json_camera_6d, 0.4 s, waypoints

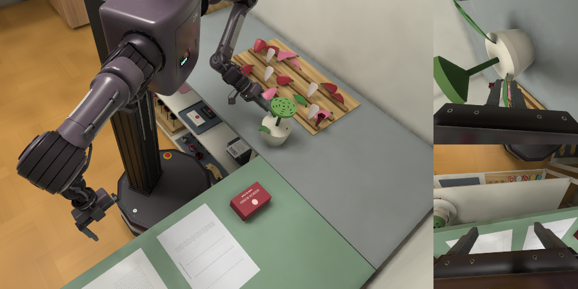R -338 252 1013, 32 67 67, 73 -62 28, 110. L 214 -151 1327, 74 62 27, -32 -3 95, 18. Base. Camera 1822, 8 -58 -81
{"right": {"position": [-0.338, 0.252, 1.013], "rotation": [-0.608, -0.395, 0.689, 0.728, -0.624, 0.284], "gripper": 0.110}, "left": {"position": [0.214, -0.151, 1.327], "rotation": [-0.590, 0.788, -0.177, -0.321, -0.027, 0.947], "gripper": 0.018}, "base": [0.000, 0.000, 0.000]}

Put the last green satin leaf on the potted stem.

{"right": {"position": [-0.338, 0.252, 1.013], "rotation": [-0.605, -0.395, 0.691, 0.729, -0.623, 0.283], "gripper": 0.110}, "left": {"position": [0.197, -0.199, 1.311], "rotation": [-0.598, 0.783, -0.172, -0.316, -0.033, 0.948], "gripper": 0.000}, "base": [0.000, 0.000, 0.000]}
